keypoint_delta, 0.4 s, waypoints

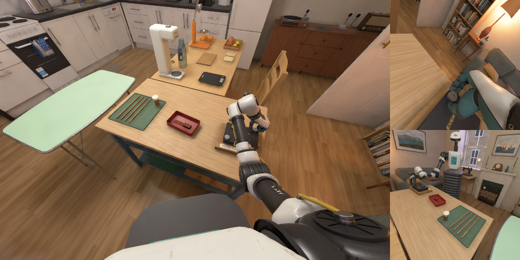R 347 586 454, 0 100 0, 100 0 -5, 26, tips 13 25 124, 26 65 126, 6 67 126, -10 43 56, -22 42 51. Base. Head -9 50. Camera 1424, 0 80 61, 100 0 0

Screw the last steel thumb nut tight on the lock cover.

R501500500514500454485500544t501498500i498507499m501503499r500497508l501498505 B500500500
